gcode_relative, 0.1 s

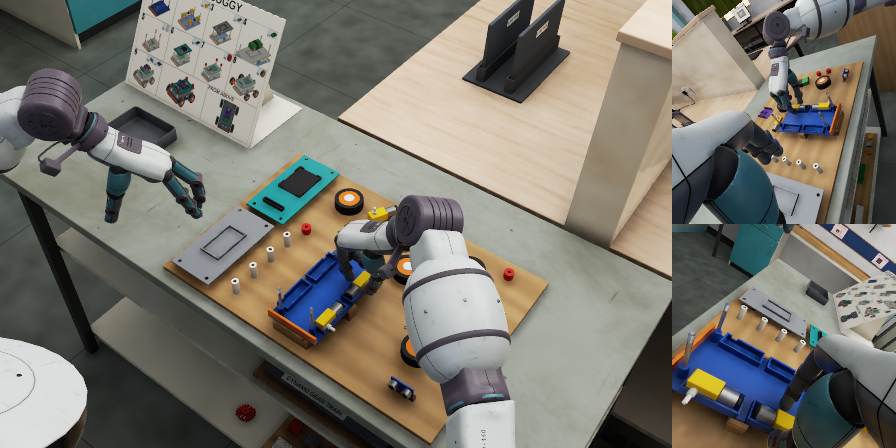R 833 -37 831, 0 2 -100, 9 100 2, 13, tips 21 34 153, 23 81 155, 9 55 86. L 637 261 985, 0 1 -100, -71 70 0, 119, tips 21 14 152, 30 -130 154, 6 -130 154. Base. Camera 111 -545 1905, 54 42 -72, 61 -79 0

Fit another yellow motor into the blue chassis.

T1 G91 G1 X0.0 Y0.0 Z0.5 A0.0 B0.0 C0.0 S13.1
